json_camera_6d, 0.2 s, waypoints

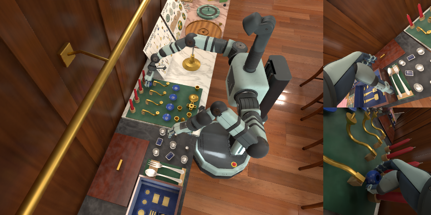R -94 -183 1690, -11 51 86, -43 75 -50, 39, tips 13 13 105, 20 65 105, 5 65 105, -8 34 50. L 90 128 1104, 2 56 83, 100 3 -5, 81, tips 13 10 103, 18 -89 104, 3 -89 105, -11 -90 102. Base. Camera 1344, -2 -56 -83
{"right": {"position": [-0.094, -0.183, 1.690], "rotation": [0.897, 0.422, -0.132, -0.427, 0.753, -0.500], "gripper": 0.039, "thumb": [0.013, 0.013, 0.105], "index": [0.020, 0.065, 0.105], "middle": [0.005, 0.065, 0.105], "ring": [-0.008, 0.034, 0.050]}, "left": {"position": [0.090, 0.128, 1.104], "rotation": [0.051, -0.827, 0.560, 0.998, 0.030, -0.047], "gripper": 0.081, "thumb": [0.013, 0.010, 0.103], "index": [0.018, -0.089, 0.104], "middle": [0.003, -0.089, 0.105], "ring": [-0.011, -0.090, 0.102]}, "base": [0.000, 0.000, 0.000]}

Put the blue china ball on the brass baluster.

{"right": {"position": [-0.085, -0.211, 1.648], "rotation": [0.900, 0.413, -0.138, -0.423, 0.756, -0.499], "gripper": 0.025, "thumb": [0.013, 0.026, 0.103], "index": [0.019, 0.058, 0.104], "middle": [0.005, 0.058, 0.104], "ring": [-0.008, 0.035, 0.048]}, "left": {"position": [0.091, 0.128, 1.104], "rotation": [0.057, -0.828, 0.558, 0.998, 0.034, -0.051], "gripper": 0.081, "thumb": [0.013, 0.010, 0.103], "index": [0.018, -0.089, 0.104], "middle": [0.003, -0.089, 0.105], "ring": [-0.011, -0.090, 0.102]}, "base": [0.000, 0.000, -0.001]}
